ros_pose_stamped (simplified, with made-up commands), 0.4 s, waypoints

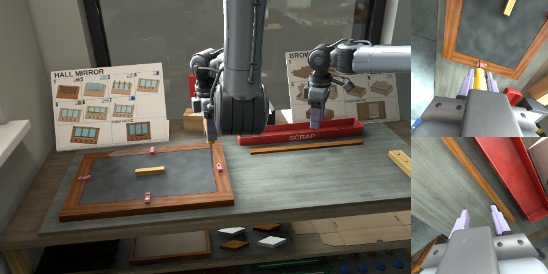R 305 -158 133, 0 0 -100, 64 -77 0, 51. L 338 203 171, 0 0 -100, 98 -21 0, 27. Base. Camera -547 589 671, 82 -34 -47, -41 -91 -6
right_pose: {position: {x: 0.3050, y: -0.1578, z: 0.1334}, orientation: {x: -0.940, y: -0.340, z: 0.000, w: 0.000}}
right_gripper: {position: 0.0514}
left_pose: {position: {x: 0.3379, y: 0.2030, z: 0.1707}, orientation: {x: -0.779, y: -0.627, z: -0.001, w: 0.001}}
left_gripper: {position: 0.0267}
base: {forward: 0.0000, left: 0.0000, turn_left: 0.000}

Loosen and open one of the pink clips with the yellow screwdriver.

right_pose: {position: {x: 0.3045, y: -0.1578, z: 0.1331}, orientation: {x: -0.940, y: -0.340, z: 0.000, w: 0.000}}
left_pose: {position: {x: 0.3219, y: 0.2900, z: 0.1756}, orientation: {x: -0.839, y: -0.543, z: 0.001, w: 0.000}}
left_gripper: {position: 0.0000}
